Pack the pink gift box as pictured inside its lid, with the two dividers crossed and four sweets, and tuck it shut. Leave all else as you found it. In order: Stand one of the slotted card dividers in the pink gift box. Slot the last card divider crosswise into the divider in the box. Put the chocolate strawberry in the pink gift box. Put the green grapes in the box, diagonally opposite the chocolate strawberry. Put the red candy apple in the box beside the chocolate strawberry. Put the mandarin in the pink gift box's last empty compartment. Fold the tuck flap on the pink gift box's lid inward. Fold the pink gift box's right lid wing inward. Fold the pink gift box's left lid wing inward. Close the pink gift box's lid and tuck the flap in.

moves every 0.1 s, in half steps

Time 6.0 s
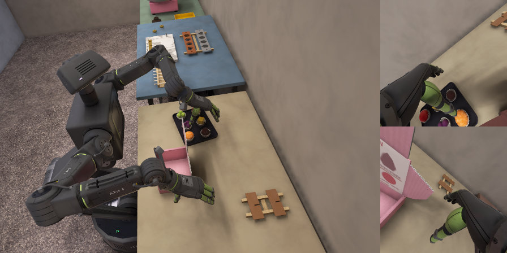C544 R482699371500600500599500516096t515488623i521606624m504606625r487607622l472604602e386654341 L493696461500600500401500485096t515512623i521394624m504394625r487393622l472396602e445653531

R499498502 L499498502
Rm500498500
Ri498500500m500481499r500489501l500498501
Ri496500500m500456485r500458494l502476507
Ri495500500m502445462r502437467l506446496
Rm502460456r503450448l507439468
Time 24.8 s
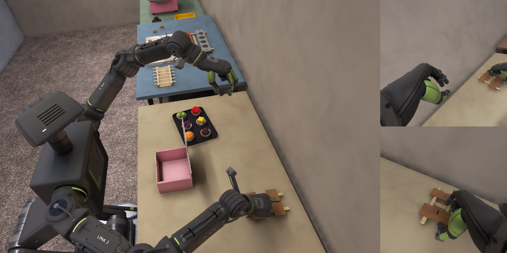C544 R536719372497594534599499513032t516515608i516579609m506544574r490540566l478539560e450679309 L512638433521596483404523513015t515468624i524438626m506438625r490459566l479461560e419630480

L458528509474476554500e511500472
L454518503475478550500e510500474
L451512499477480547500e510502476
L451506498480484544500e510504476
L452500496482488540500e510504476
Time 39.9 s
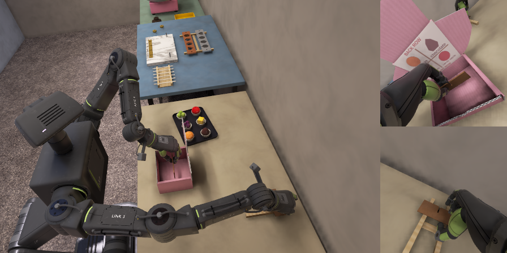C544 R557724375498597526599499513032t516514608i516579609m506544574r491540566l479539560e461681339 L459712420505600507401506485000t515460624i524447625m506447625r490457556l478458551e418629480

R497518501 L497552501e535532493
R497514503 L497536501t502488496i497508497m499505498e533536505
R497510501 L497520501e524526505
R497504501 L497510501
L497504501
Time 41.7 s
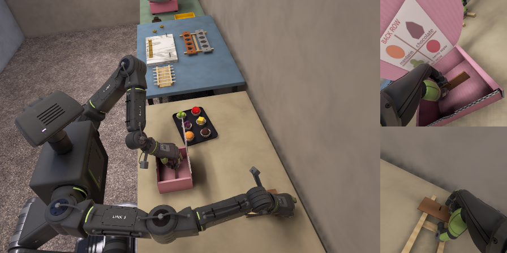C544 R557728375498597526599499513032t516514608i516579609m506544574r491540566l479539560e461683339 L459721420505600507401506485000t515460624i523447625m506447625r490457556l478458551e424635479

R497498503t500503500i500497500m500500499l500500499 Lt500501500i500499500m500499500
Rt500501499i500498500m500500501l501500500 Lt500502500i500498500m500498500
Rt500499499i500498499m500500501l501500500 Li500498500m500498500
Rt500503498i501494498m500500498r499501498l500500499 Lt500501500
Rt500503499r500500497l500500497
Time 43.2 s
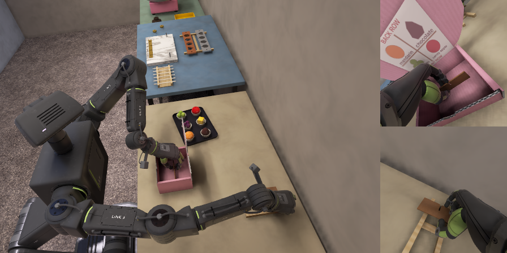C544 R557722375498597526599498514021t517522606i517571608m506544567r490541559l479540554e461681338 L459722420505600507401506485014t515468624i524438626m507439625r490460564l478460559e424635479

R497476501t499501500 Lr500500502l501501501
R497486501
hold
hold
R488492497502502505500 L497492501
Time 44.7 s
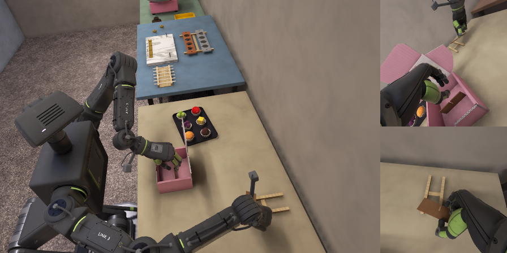C544 R528715363468581549591541491021t517521607i517571608m506544566r490541559l479540554e452677312 L461702403526596511403525509015t515468624i524438626m507439625r490460566l479461560e419627468

R430490472514518529500 L515488426510528476500e506496438
R430488472514516529500 L520484424510528476500e515510446
R429488473512516529500 L527480422510528476500e538536464
R430486476512516529500 L537476424507528477500e553558476
R431484479514516529500 L546474428507528477500e554566483
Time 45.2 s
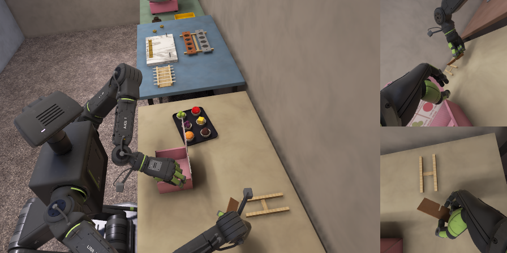C544 R509712356458564565574565484021t517522607i517571608m506545566r490541559l479540554e442678297 L469697381548587510417542537015t515468624i524438626m507439625r490460566l479461560e426633456

R432482481514516529500 L554476431508528475500e553572487
R436480483513516527500 L560478436510528476500e549576490
R445478486510514523500 L560484447508526480500e543574496
R454482492509512521500 L557488460506524481500e534568501
R471488497506508513500 L537494478503516486500e523550503
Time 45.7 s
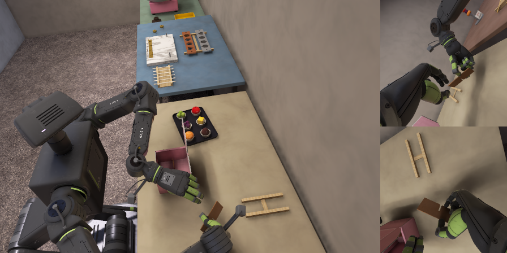C544 R493707352456545577554582482021t517522607i517571608m506545566r490541559l479540554e432679288 L485692364566575502438553559015t515468624i524438626m507438625r490460566l479461560e438652454

R486494498502502505500 L518498492500508494500e513530501
R493496501501500503500 L505498498e506514500
hold
hold
hold
hold
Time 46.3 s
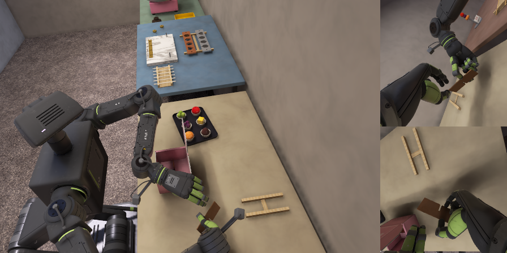C544 R491706352455543579551584483021t517522607i517571608m506545566r490541559l479540554e431679287 L488692362568573500442554561015t515468624i524438626m507438625r490460566l479461560e440656454

L503504497502498501500e504512491
L508512490501496503500e507526481
L515520484500494504500e511540472
L520526482500492504500e512548470
R499496502 L522526489e513552479
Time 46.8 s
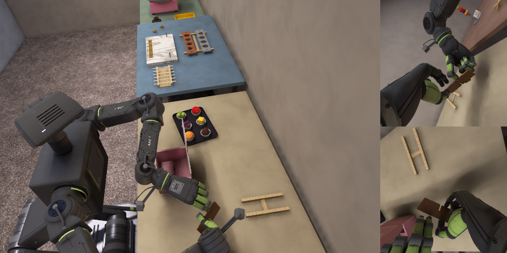C544 R491706352455543579551584483021t517522607i517571608m506545566r490541559l479540554e431679287 L491696359566575503438552559015t515468624i524438626m507438625r490460566l479461560e442663450

L519524497500498500500e512552487
L514518502e509542495
L510512502500500500500e505530498
hold
L499500502
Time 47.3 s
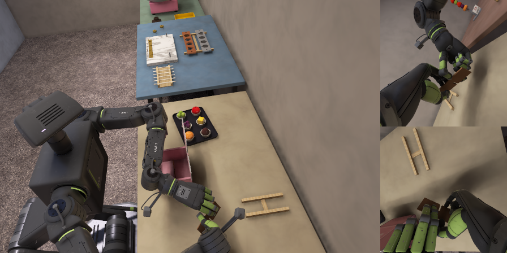C544 R491706352455543578551584483021t517522607i517571608m506545566r490541559l479540554e431679287 L495701358565576504437551558015t515468624i524438626m507438625r490460566l479461560e444673449

hold
hold
Lt500495500i500506500m500505500
hold
Lt500495500i500507499m500505500
Lt500496500i499507499m500505500
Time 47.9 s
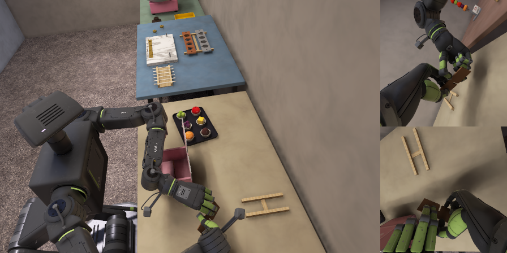C544 R491706352455543578551584483021t517521607i517571608m506545566r490541559l479540554e431679287 L495701358565576504437551558004t515463624i524445625m507444625r490460566l479461560e444673449

Lt500496500m500505500
Li499500500m500505500
Lt501492497i499503498m499503498r500500499l500500499
Lt502484493i498507497m499505496r500500497l500500498
Lt503478490i498511495m499508494l501500497
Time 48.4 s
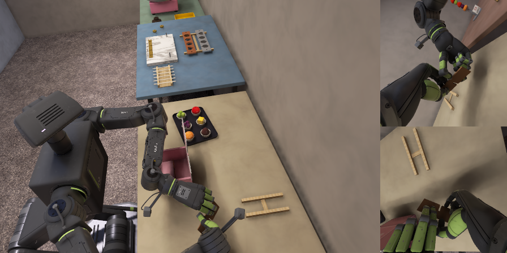C544 R491706352455543578551584483021t517521607i517571608m506545566r490541559l479540554e431679287 L495701358565576504437551558000t515460624i523446625m506447625r490460564l479461558e444673449

Lm499509495r500500497
Li498511496r500500497l501500497
Lt502481492r500500497
Lr500500497l500500498
Lr500500497l500500498
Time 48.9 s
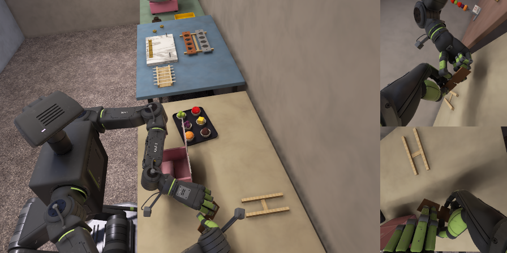C544 R491706352455543578551584483021t517522607i517571608m506545566r490541559l479540554e431679287 L495701358565576504437551558000t515460624i524447625m506447624r490460560l479461554e444673449

hold
Rt500501500i500498499 Li497511495r500499498l500499498
Rt501500500i500499500
Rt500498500i500502500
Rt499496500i500504500 Lr499499499l500499499
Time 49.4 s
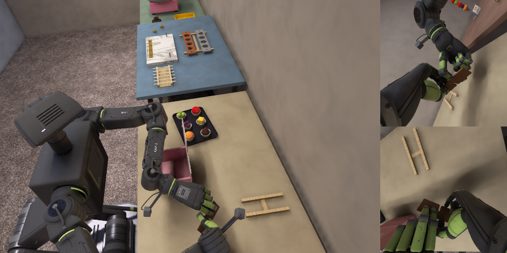C544 R491706352455543579551584483023t517520607i517572608m506545566r490541559l479540554e431679287 L495701358565576504437551558000t515460624i524447625m506447625r491460558l479460552e444673449

Rt498492502i499509501m500500502r500500502l500500501
Rt499495502i499507501m500499505r500500503l500499502
Ri499504501m500499505r499500503l501498503 Lr500498499l500499499
Ri499500500m500499505r499500503l501499503
R499496497m500500503l500500502
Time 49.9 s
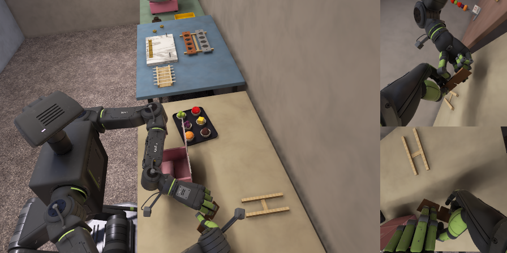C544 R491706352455543578551584483032t516514609i516580609m506543572r490541563l479539558e431679287 L495701358565576504437551558000t515460624i524447625m506447625r490457556l478458551e444673449

R501492492m500500502r500500502
R506484481501498496500l500500502 L497498503
R508476469503498488500m500500501r500500501 L496496505
R507472466505496478500r500499501 L484490517503506503500
R505468476506494470500 L463482533506514507500
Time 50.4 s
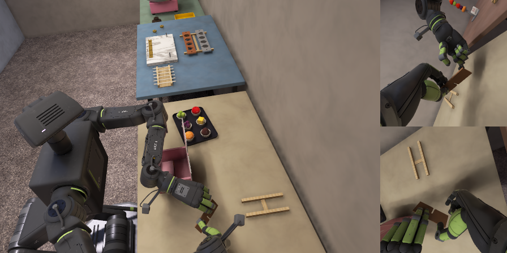C544 R494702345459546579561578486032t516514609i515579609m506543574r490541565l479539560e429679285 L493700361564577503438549561000t515460624i524447625m506447625r490457556l478458551e444672451

R501470487507494466500r500499501 L441478545510522508500
R500470496508494464500 L423480553513528510500
R499472497508494464500 L413484555515530510500e487468575
R499472497508494464500 L409490554515528510500e483468573
R500474496508494464500 L410492557515530510500e478470571
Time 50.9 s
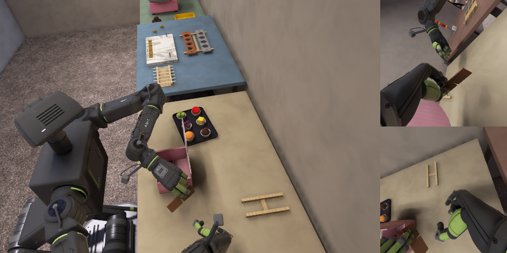C544 R495694343471552580584554495032t516514609i515579609m506543574r490540566l479539560e421680280 L471697375558582497453536580000t515460624i524447625m506447625r490457556l478458551e442665471

R501472496508492464500 L413492560515530510500
R502470494510492465500 L423492568516530513500
R501470492509494467500 L440490575516530515500
R502470490507494466500 L462490584516530519500
R502468490508494464500 L489490592514528523500t501481492i497511495
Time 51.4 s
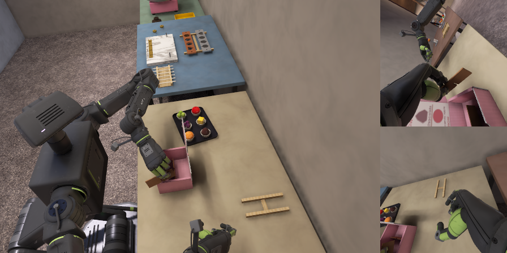C544 R496687341483554582597524505032t516514609i515579609m506543574r490540566l479539560e414682276 L456695395545589495474518595000t515460624i524447625m506447625r490457556l478458551e432661494

R503468488508494464500 L516490595512526524500
R503468488508494464500 L535496594510522523500
R503468486508492464500 L543508580509516521500
R503470488510492465500 L539524559506510517500
R503470486509494467500 L526526536503506510500
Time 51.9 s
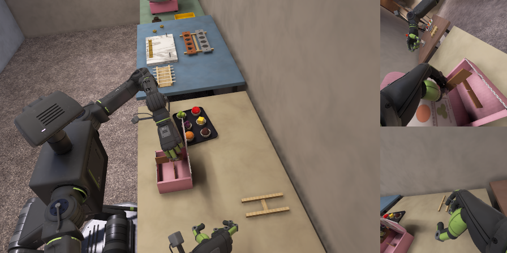C544 R498679337495551586599490511032t516514609i515579609m506543574r490540566l479539560e408683274 L464698415527596496487508599000t514460624i524448625m506447625r490457556l478458551e424669510

R502472490506494468500 L512518518
R499476493506496474500 L502506505502500501500
R497486497504498484500
R497494501 L497498501
R499496504501498498500
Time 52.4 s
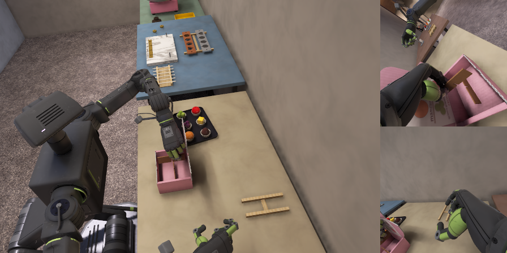C544 R498675335501548587596474513032t516514609i515579609m506543574r490540566l479539560e406684273 L465700416527596497487507599000t514460624i524448625m506447625r490457556l478458551e424671510

hold
hold
hold
L499504502496500499500
L499512504494498498500
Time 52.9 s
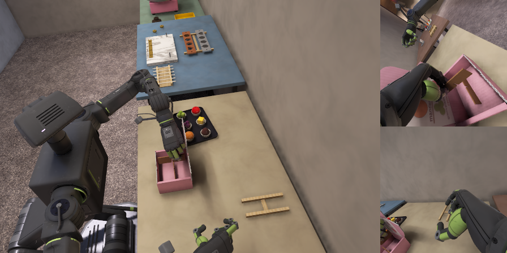C544 R498675335501548588596474514032t516514609i515579609m506543574r490540566l479539560e406684273 L465701416527596495487508599000t514460624i524448625m506447625r490457556l478458551e424671511

L500524504493498497500
L500530504493498497500
L499532504
L497528501
L498518499
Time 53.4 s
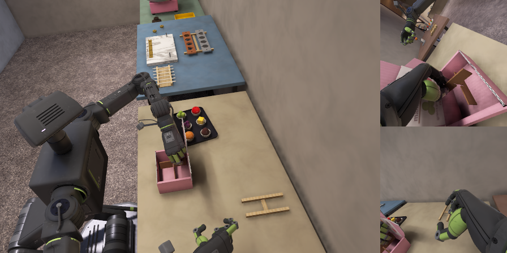C544 R498675336501548588596474514032t516514609i515579609m506543574r490540566l479539560e406684273 L466709417528596492486512598000t514460624i524448625m506447625r490457556l478458551e422677513

L499508502
Le501496498
hold
hold
hold
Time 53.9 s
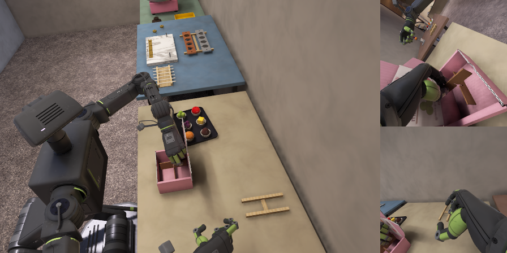C544 R498675336501548588596474514032t516514609i515579609m506543574r490540566l479539560e406683273 L466709417529596492486512598000t514460624i524448625m506447625r490457556l478458551e422677513

hold
hold
hold
L498502499499500502500
L498506499
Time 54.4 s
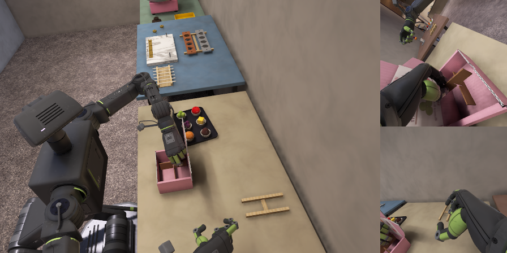C544 R498675336501548588596474514032t516514609i515579609m506543574r490540566l479539560e406683273 L466710416528596492486512598000t514460624i524448625m506447625r490457556l478458551e422677513

L497512501
L497516501
L499520502
L499522502
L497528501
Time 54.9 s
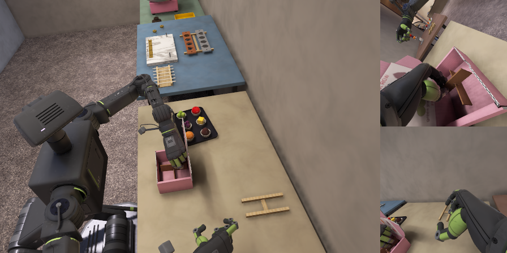C544 R498675336501548588596474514032t516514609i515579609m506543574r490540566l479539560e406683273 L466715416528596492486512598000t514460624i524448625m506447625r490457556l478458551e422680513

L497530501
L499528502
L497528503499502502500
L497522503
L499514502
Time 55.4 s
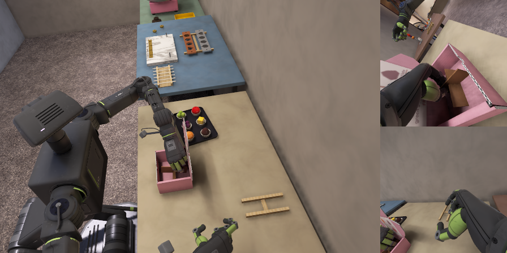C544 R498675336501548588596474514032t516514609i515579609m506543574r490540566l479539560e406683273 L465720416528596491487513598000t512459623i524448624m506446625r490457556l478458551e422683514

L501514503
Lt505481492i497511495
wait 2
L499510502
L499508502
L499504502e500496500
L497502501499500502500e501496498
L497500501e500498500
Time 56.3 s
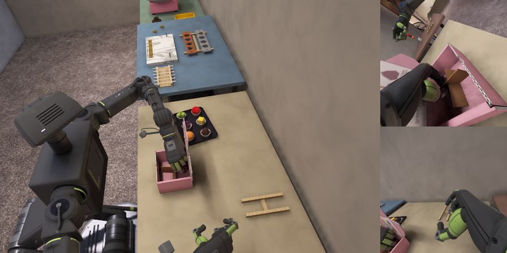C544 R498675336501548588596474514032t516514609i515579609m506543574r490540566l479539560e406684273 L465720416527596491486513598000t512460623i523448624m506446625r490457556l478458551e422683514

hold
hold
hold
L499498502t506481492m500510495
hold
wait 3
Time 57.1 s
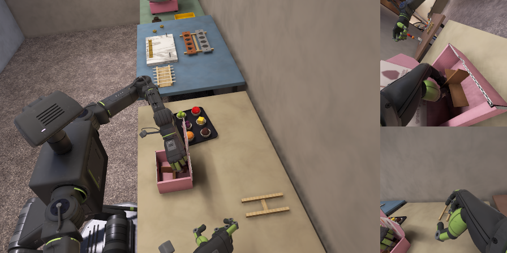C544 R498675336501548588596474514032t516514609i515579609m506543574r490540566l479539560e406684273 L465720416527596491486513598000t513460623i523448625m506446625r490457556l478458551e422682514

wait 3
Lt504486495i498508497m499507497
Lt501496499i499502499m500502499
Lt500501500i500499500m500499500
Lt500503500i500497500m500497500
Lt500505500i500494500m500494500
Lt502507500i500493500m500494500r500502503l500501501
Lt502504500r500502507l500502505
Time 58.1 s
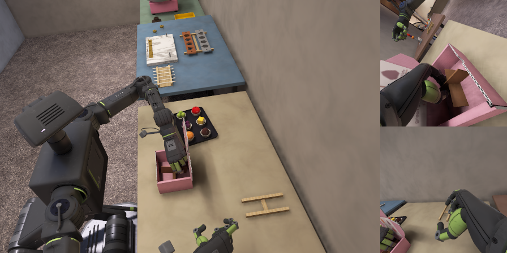C544 R498675336501548588596474514032t516514609i515579609m506543574r490540566l479539560e406684273 L465720416527596491486513598011t514467624i523441625m507439625r490459558l478459551e422682514

Lr500500505l500501504
Lr500500503l501501506
Lt500501501i501499501r500500502
Ll501501504
Lr500500502l500500502
